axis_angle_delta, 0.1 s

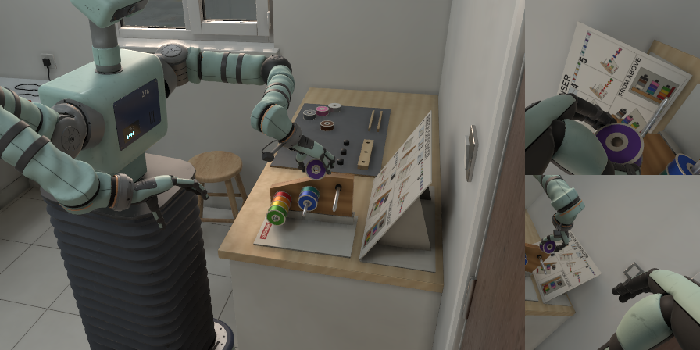R 398 -304 339, 35 36 -87, 61 61 50, 81, tips 13 -10 103, 18 89 104, 3 90 105. L 526 118 222, -5 38 -92, -98 -20 -3, 50, tips 14 -14 104, 17 -78 107, 3 -75 105. Base. Camera 875 -963 875, -36 78 -51, 92 39 -5

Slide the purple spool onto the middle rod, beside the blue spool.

right position: 0.0 0.0 0.0; rotation: -0.65 -0.69 0.34 0.1; thumb: 0.0 0.0 0.0; index: 0.0 0.0 0.0; middle: 0.0 0.0 0.0
left position: -0.5 -2.7 -2.1; rotation: 0.90 0.35 -0.26 7.9; gripper: 3.6; thumb: -0.2 -1.1 -0.1; index: 0.0 0.1 0.0; middle: 0.0 1.0 -0.1
base: 0.0 0.0 0.0
